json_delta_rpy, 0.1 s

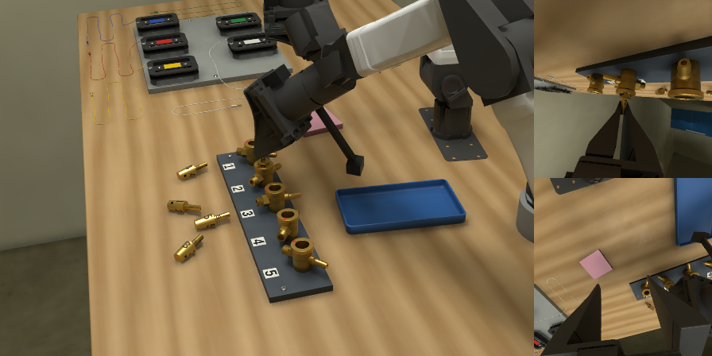R 276 -280 964, 0 1 -100, 3 100 1, 75. L 389 -161 868, 69 -42 -59, 52 86 0, 7. Camera 406 805 1398, -2 -86 -51, -100 6 -6

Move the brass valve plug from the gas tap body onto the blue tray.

{"left": {"position": {"x": -0.3, "y": 0.2, "z": 7.2}, "rotation": {"roll": 0.1, "pitch": 0.3, "yaw": 0.1}, "grip": 0.00}}
